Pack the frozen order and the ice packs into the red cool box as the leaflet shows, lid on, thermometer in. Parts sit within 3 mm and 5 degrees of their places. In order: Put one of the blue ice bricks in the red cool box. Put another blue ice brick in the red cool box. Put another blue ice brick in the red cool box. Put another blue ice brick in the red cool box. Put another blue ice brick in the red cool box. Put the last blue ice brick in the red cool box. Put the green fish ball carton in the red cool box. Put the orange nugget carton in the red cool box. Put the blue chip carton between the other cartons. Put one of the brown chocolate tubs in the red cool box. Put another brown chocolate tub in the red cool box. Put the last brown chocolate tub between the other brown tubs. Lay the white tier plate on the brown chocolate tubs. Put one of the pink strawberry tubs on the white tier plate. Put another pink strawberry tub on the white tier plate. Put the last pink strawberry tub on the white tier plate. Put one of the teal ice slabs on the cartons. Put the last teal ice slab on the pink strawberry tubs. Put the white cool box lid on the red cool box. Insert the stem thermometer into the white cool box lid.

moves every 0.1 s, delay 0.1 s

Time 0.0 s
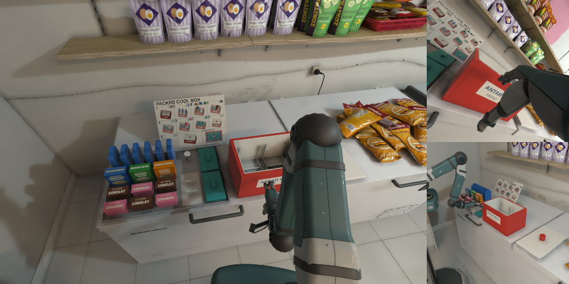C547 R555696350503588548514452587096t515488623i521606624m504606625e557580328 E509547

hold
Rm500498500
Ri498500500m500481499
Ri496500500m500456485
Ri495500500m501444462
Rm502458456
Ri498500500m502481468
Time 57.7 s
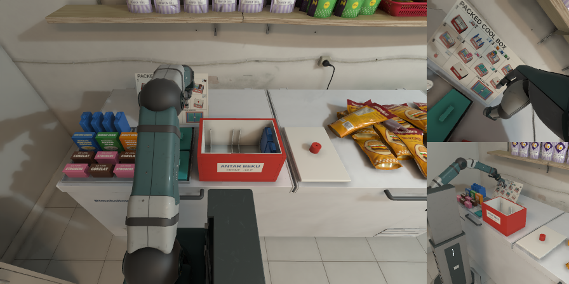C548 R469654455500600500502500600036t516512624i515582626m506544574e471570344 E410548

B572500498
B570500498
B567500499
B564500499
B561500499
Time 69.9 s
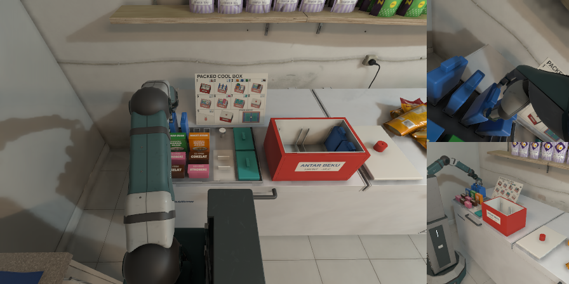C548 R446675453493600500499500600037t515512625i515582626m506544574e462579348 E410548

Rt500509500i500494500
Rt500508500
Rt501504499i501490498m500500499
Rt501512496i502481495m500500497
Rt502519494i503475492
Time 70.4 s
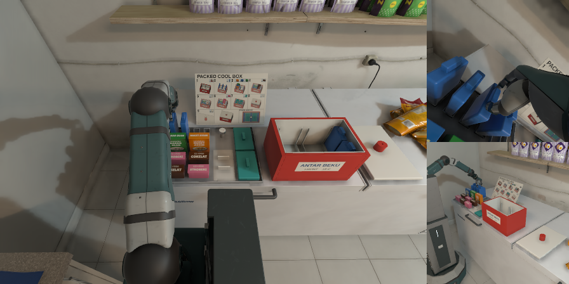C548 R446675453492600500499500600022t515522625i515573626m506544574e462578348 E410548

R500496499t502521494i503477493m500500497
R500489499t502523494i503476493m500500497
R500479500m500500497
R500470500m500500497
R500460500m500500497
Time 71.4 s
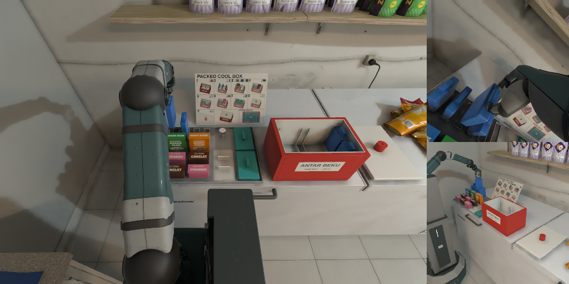C548 R446645453493600500499500600021t516522624i516570625m506544565e463566341 E410548

R501457486
R503466475
R504474465
R505479457
R506483454
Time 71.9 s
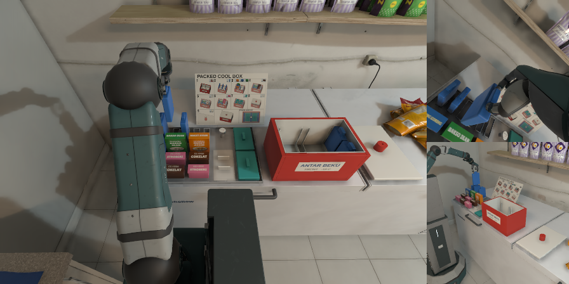C548 R448626440492600500499500600021t516522624i516570625m506544563e464553328 E410548

R506486456
R504488464
R503491475
R502495486
hold
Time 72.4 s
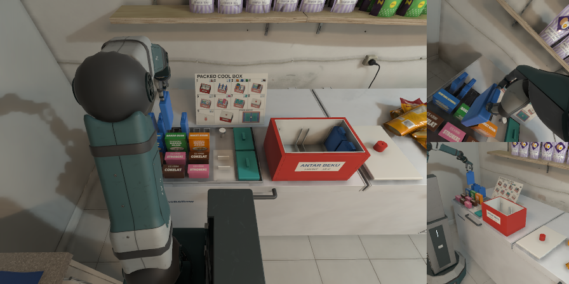C548 R450620422493600500500499600021t516522624i516570625m506544563e466541310 E410548

R500499499
hold
hold
B499500499
B494500499
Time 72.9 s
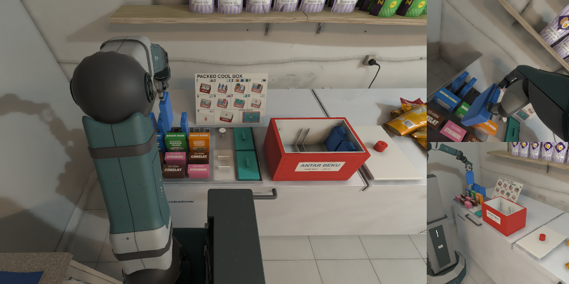C548 R450620421493600500499500600021t516522624i516570625m506544563e466540309 E410548

B487500500
B479500501
B473500501
B466500500
B460500500
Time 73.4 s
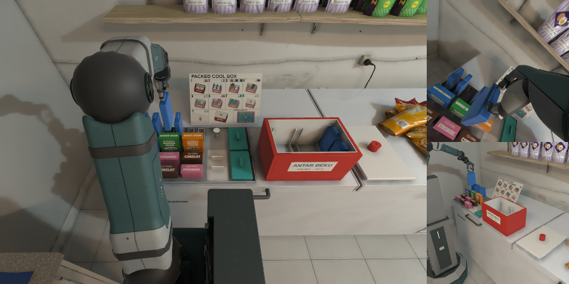C548 R450620421493600500500500600021t516522624i516570625m506544563e465540309 E410548

B454500500
B449500501
B444500501
B439500501
B435500500
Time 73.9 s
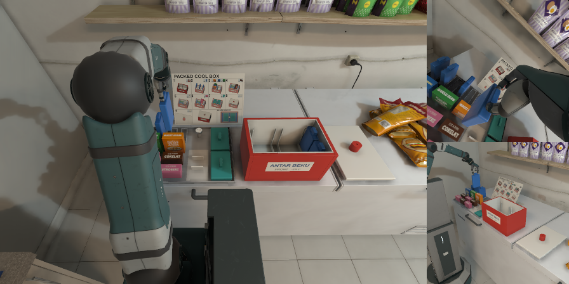C548 R450620421493600500500500600021t516522624i516570625m506544563e463540309 E410548

B432500500
B430500500
B429500501
B428500501
B426500501
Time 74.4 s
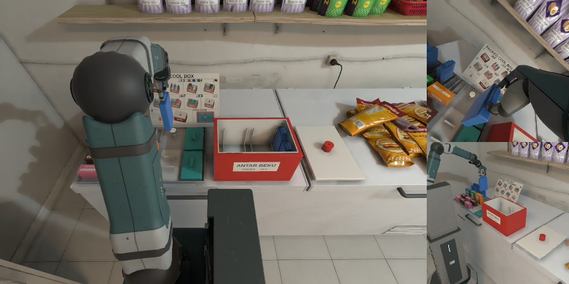C548 R450620421493600500499500600021t516522624i516570625m506544563e463540309 E410548

B427500501
B428500501
B430500500
B432500500
B435500501
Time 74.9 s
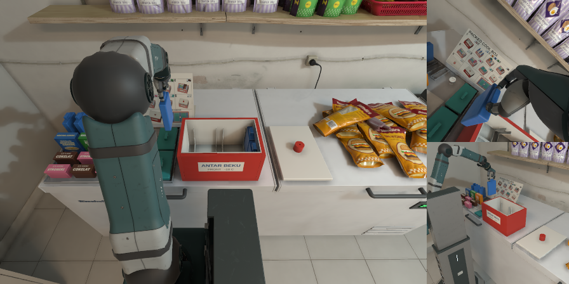C548 R450620421493600500499500600021t516522624i516570625m506544563e463540309 E410548

B438500501
B443500500
B448500500
B453500500
B458500501
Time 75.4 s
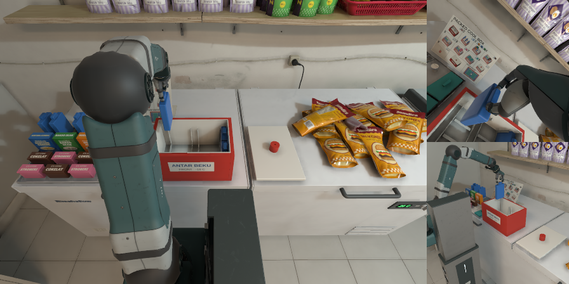C548 R450620421493600500499500600021t516522624i516570625m506544563e464540309 E410548

B465500501
B472500500
B478500500
B485500500
B492500500
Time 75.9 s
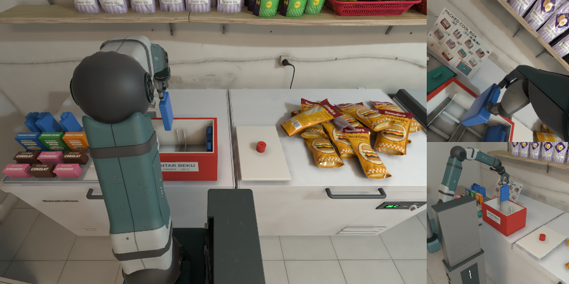C548 R450620421493600500499500600021t516522624i516570625m506544563e465540309 E410548

hold
hold
hold
hold
R506500499500500499500
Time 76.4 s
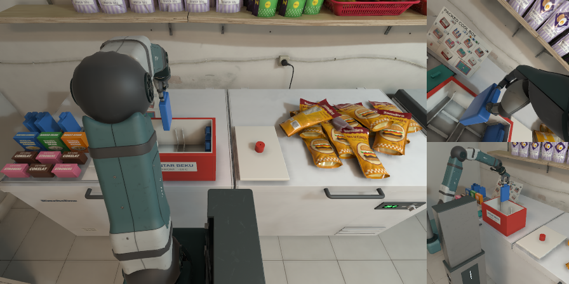C548 R450620421493600500499500600021t516522624i516570625m506544563e466540309 E410548

R511502499
R514504499500501499500
R514505500500501499500
R511508500
R506512499500500499500
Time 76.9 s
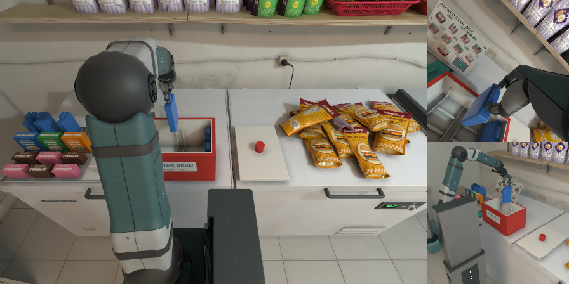C548 R456623421495600500501500600021t516522624i516570625m506544563e468540309 E410548

R503514499
R501514500
R500513500
R500511499
R500510499
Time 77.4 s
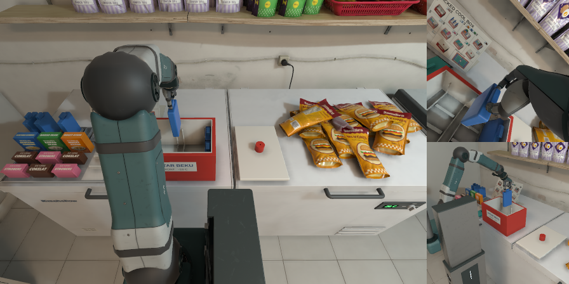C548 R457631421495600500500500600021t516522624i516570625m506544563e468541312 E410548

R500510499
R500511500
R500511500
R500512499
R500512499
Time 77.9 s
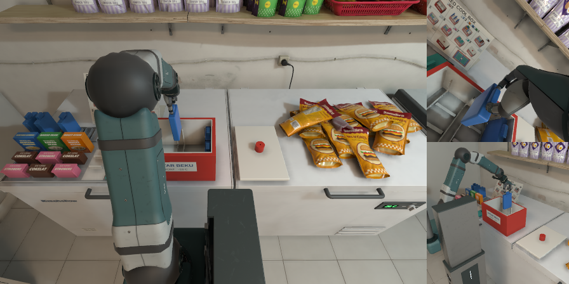C548 R457637421495600500500500600021t516522624i516570625m506544563e468543314 E410548

R500512500
R500511500
hold
hold
hold
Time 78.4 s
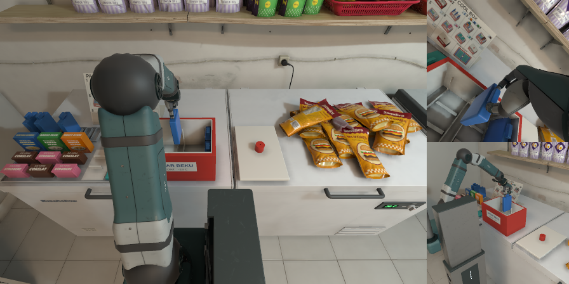C548 R457643421495600500500500600021t516522624i516570625m506544563e468544317 E410548

hold
R500509500
R500520500
R500532500
R500539500
